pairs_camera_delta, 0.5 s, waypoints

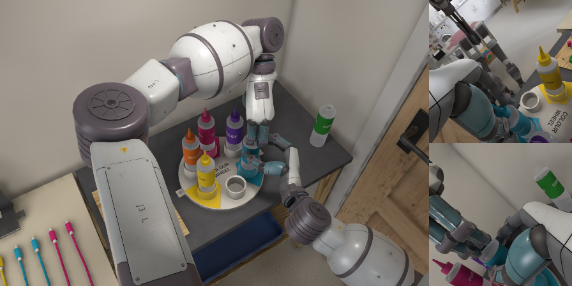R 112 16 1002, -78 -36 52, 61 -64 46, 39, tips 23 29 153, 34 89 154, 9 88 154. L 104 -26 964, 2 59 81, -9 -80 59, 19, tips 22 -38 153, 34 -79 154, 8 -76 154. Base. Camera 1757, -1 -59 -81

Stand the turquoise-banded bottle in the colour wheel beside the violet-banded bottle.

R: position x=+0 y=+1 z=+1 rotation rx=-0.1 ry=+0.0 rz=-0.1 grip=-15 thumb thumb_x=-1 thumb_y=+23 thumb_z=-6 index index_x=-1 index_y=-12 index_z=-3 middle middle_x=-1 middle_y=-11 middle_z=-3 | L: position x=-1 y=+0 z=+2 rotation rx=-0.2 ry=-0.1 rz=+0.4 grip=+16 thumb thumb_x=+0 thumb_y=+7 thumb_z=+0 index index_x=-1 index_y=-9 index_z=+0 middle middle_x=+0 middle_y=-10 middle_z=+0
